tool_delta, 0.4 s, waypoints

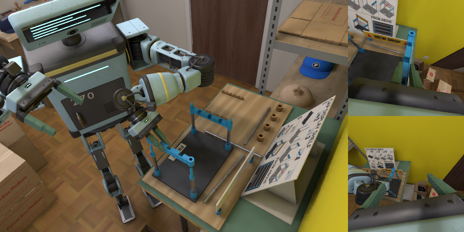R -321 428 466, 78 57 -27, -30 -5 -95, 110. L -105 687 554, 57 70 -42, -60 1 -80, 17. Base. Camera 937, -7 70 71, 99 10 0

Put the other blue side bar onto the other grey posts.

R500499500 L490506506499500500483
